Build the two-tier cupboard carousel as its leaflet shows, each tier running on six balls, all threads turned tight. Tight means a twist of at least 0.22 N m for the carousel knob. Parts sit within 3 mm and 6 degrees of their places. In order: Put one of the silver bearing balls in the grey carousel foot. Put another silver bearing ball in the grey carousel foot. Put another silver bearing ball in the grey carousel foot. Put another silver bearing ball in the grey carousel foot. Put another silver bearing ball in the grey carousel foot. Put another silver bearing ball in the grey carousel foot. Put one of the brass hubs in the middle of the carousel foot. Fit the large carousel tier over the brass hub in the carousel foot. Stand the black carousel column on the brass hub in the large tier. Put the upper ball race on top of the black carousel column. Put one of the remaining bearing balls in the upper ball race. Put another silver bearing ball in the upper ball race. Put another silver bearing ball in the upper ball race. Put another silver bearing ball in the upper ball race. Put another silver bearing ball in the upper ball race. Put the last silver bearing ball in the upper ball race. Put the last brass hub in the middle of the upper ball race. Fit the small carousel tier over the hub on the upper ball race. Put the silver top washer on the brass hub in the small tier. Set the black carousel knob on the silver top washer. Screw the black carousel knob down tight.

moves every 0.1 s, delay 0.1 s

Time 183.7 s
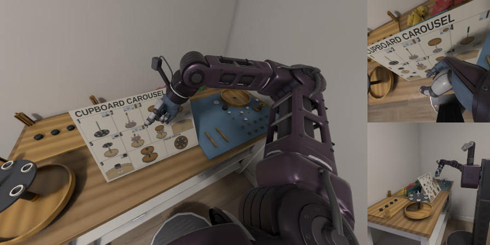C547 R477568316432551446497571571015t512520605i513559605m505536563r492534556l482533550e574542319 E474547

R551513522507503499500
R552514522506503498500
R551515522506504497500
R552515522506505497500
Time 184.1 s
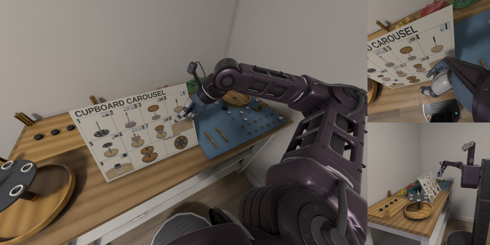C547 R498574326431556454501564577015t512520605i513559605m505536563r492534556l482533550e591547305 E474547

R552514521506506497500
R552513519506506496500
R553513519506507495500
R553513518506507494500
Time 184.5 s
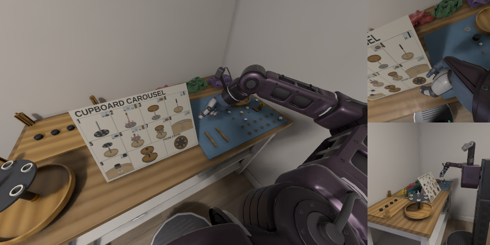C547 R520580335430562464509557581015t512520605i513559605m505536563r492534556l482533550e602551291 E474547

R554512517506508494500
R554511515506509493500e510506471
R555511515506511492500e509506473
R555511514505511491500e507505477
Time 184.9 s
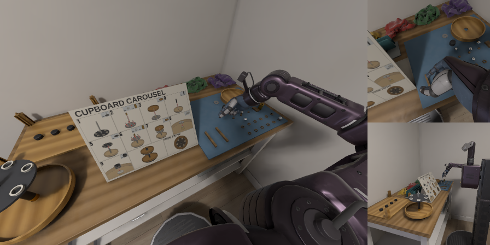C547 R542585342432570477522549584015t512520605i513559605m505536563r492534556l482533550e608553279 E474547

R554511513505511491500e506502479
R554511513505512491500e504502483
R554511513505513490500e503502486
R554511513505513490500
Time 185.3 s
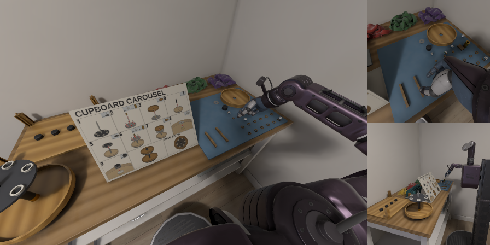C547 R564591349438578493540540582015t512520605i513559605m505536563r492534556l482533550e610554270 E474547

R553511513505513490500
R554511513505513490500
R553511514504513490500
R553512515504513490500e499501504
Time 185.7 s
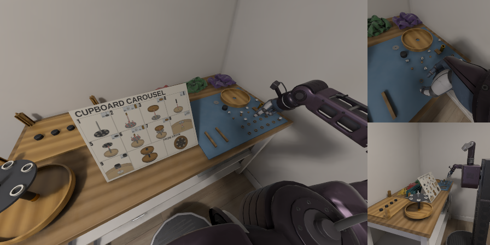C547 R587595354449586508559528576015t512520605i513559605m505536563r492534556l482533550e611554266 E474547

R552513516504513491500e499502506
R552514517504513491500e497503512
R552515518503513491500
R551515519503513491500
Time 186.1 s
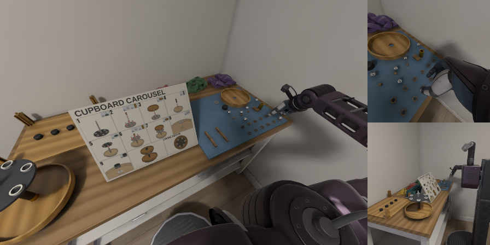C547 R612602362464591521576515563015t512520605i513559605m505536563r492534556l482533550e610555270 E474547

R549516519503512492500
R547517519502512492500
R541517517502510493500
R534517515502508494500
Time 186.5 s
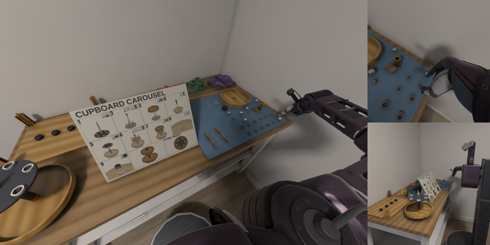C547 R631608368476593527585507552015t512520605i513559605m505536563r492534556l482533550e608555277 E474547

R524516511501506495500
R513515507501504497500
R505511504
R500505502501501499500
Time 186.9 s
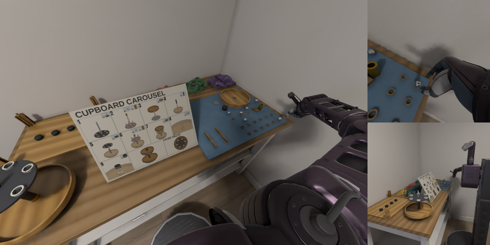C547 R642615372484594530589501545015t512520605i513559605m505536563r492534556l482533550e603555288 E474547

hold
hold
hold
hold
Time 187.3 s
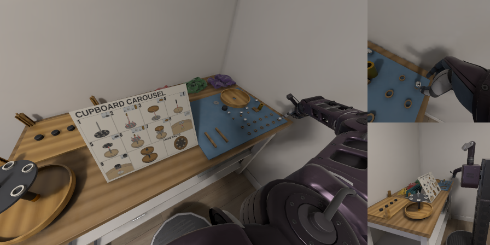C547 R643617373485594531590500544015t512520605i513559605m505536563r492534556l482533550e603555289 E474547

hold
R496499499
hold
R496499499
hold
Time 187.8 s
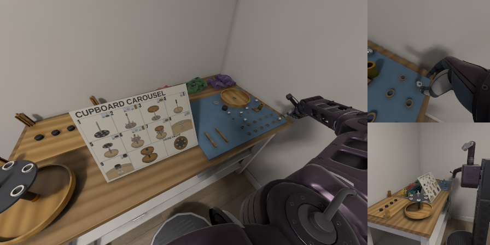C547 R642617373485594531590500544015t512520605i513559605m505536563r492534556l482533550e603555289 E474547

hold
hold
R498507502
R497515505
R496518506499500500500
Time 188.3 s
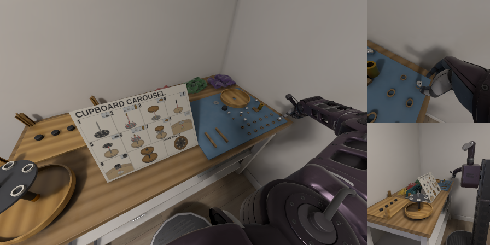C547 R642618374485594531590500544015t512520605i513559605m505536563r492534556l482533550e602555290 E474547

R496515505t500506500i500495500
R497510503500501500500
R497505501i500495500
Rt500505500i500495500
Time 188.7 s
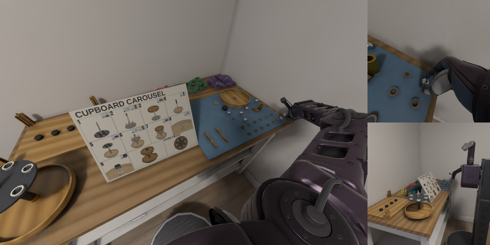C547 R641624376485594530590500544010t512524605i513556605m505536563r492534556l482533550e599557296 E474547

Rt500499500i500495500
Rt500503499i500497499m500500499r500500499
R498500499t501508497i501493497m500500498r500500498l500501499
Rt501512496i502490496m500500497r500500497l501500498
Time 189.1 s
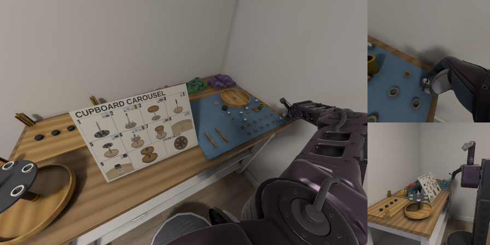C547 R641625376485594531590500543008t512524605i513553606m505536562r492534556l482533550e598557296 E474547

Rt501511497
Rm500500497r500500497l501500498
R496493498500499500500m500500497l500500498
R491483497500497501500r500500498
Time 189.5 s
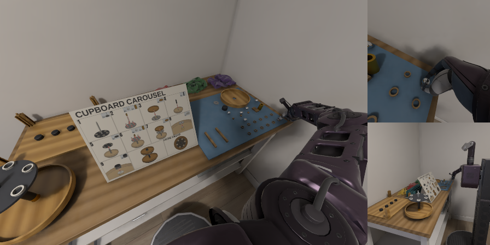C547 R641625376485594531590500544006t513526604i513553605m505537559r492534552l483533547e598557296 E474547

R481474494500494502500m500500497r500500498l500500498
R468469490500490502500
R457467488501486503500m500500497r500500498l500501498
R451467487501484504500
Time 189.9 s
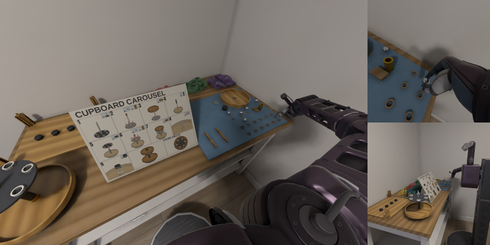C547 R632615374480594529585502552007t513526604i513553605m505537556r492533550l482533545e604555287 E474547

R448470487501483504500e511503469
R446472487501482504500m500501498r500501498l500501499
R445473486501482505500
R445474486501482505500
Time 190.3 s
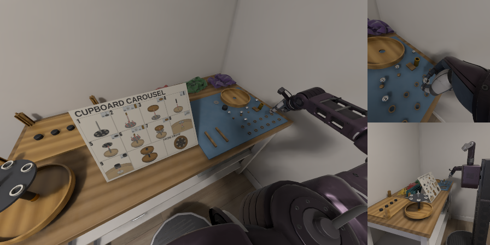C547 R612602368470592525571504570007t513526604i513553605m505537554r492534548l482534544e609554274 E474547

R445476486501482505500
R444476486501482504500
R444477487501483504500r500501499l500501499e501502495
R444478487500483504500e500502500
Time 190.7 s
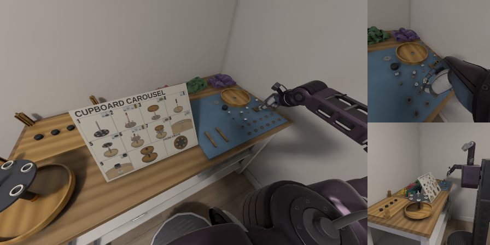C547 R588591362459590518550506586007t513526604i513553605m505538553r492534548l482535543e610554268 E474547

R443479487500484504500e499502504
R443480486501484504500e498500508
R442480486501484503500e498501509
R441480486500484503500
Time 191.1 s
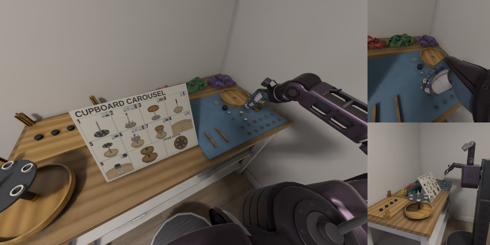C547 R569584357453588511533506594007t513526604i513553605m505538553r492535547l482536543e610554269 E474547

R441481487500484502500
R442483487500485502500
R442483486501485502500
R442482486501486502500
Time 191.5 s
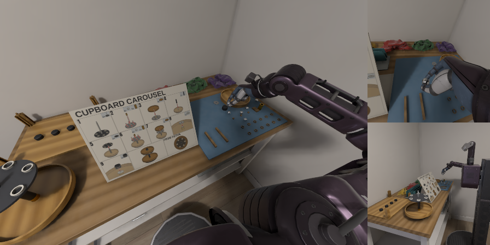C547 R543576351450587500510506599007t513526604i513553605m505538553r492535547l482536543e608553279 E474547

R442483486501486501500
R442483487500486501500
R442484487501487501500
R441484487501487500500
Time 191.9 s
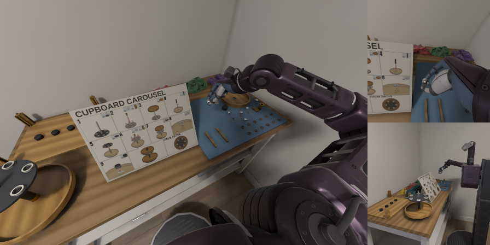C547 R523570346450586492493505600007t513526604i513553605m505538553r492535547l482536543e603551289 E474547

R441484487501487500500
R441482488501487500500
R442483488501487500500e464483536
R441483487502486500500
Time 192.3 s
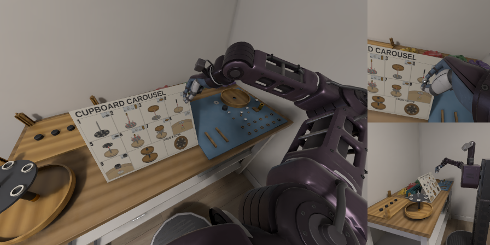C547 R500564341452586485476504597007t513526604i513553605m505538553r492535547l482536543e591546305 E474547

R442483487502487500500
R442484487502487500500
R442485488502487500500
R441486488501487500500
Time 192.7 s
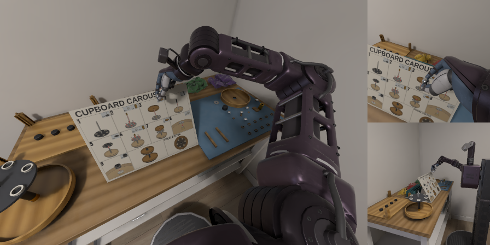C547 R477557336456587478458502591007t513526604i513553605m505538553r492535547l482536543e574539318 E474547

R441486488501487500500e448485517
R440488487501487500500
R440490487501488500500
R441493487501488500500
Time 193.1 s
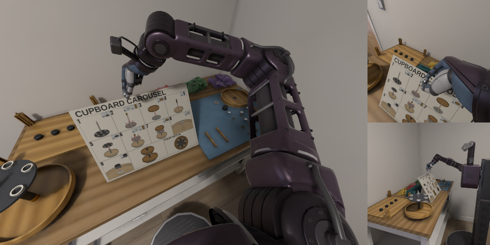C547 R454552331462588472442501582007t513526604i513553605m505538553r492535547l482536543e552533326 E474547

R441495487500488501500
R440497487500488502500
R440500486499489502500e445500495
R440503486499489502500
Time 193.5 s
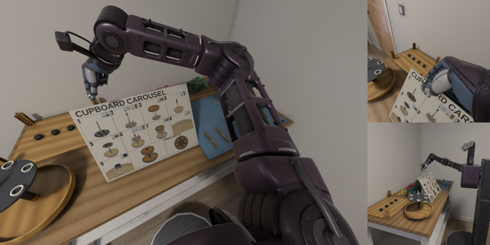C547 R427550325467587464428502569007t513526604i513553605m505538553r492535547l482536543e524532327 E474547

R441506486498489503500
R441509486498489503500
R442512487498490503500
R443515487498491503500t502510497r499501500e445510473
